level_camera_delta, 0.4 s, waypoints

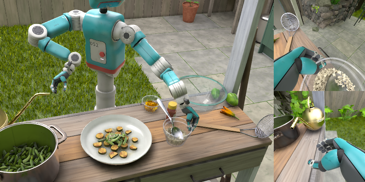R -295 794 1123, 19 56 -80, -98 17 -11, 33, tips 10 9 82, 14 52 82, 3 52 83, -8 53 81, -18 54 72. L 262 801 912, -15 69 -70, -95 -31 -11, 0, tips 11 -27 81, 14 -33 82, 3 -32 82, -8 -31 81, -17 -30 71. Camera 919, 3 57 82, 100 -6 0

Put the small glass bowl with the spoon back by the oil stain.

R500500500500500500501t500499500i500501500m500500500r500500500l501500500 L515527509501494501500t505468475i497522484m501514489r502510494l500501500
